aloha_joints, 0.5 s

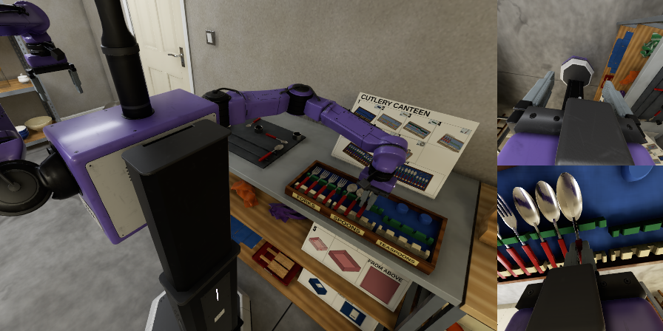R joints 88 111 -80 80 118 -98 -71, -393 -473 918, 0 0 -100, -100 -1 0, 11. L joints 146 2 41 71 8 -101 69, 523 39 1182, 0 0 -100, 0 -100 0, 94. Torso joints 758. Base. Camera -465 210 1486, 52 -60 -60, -74 -67 3
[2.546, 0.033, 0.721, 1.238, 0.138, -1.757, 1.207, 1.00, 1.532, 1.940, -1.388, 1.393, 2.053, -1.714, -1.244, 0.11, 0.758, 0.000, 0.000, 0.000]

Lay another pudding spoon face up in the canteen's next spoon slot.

[2.545, 0.033, 0.720, 1.237, 0.138, -1.757, 1.206, 1.00, 1.569, 1.948, -1.379, 1.384, 2.031, -1.656, -1.268, 0.00, 0.758, 0.000, 0.000, 0.000]
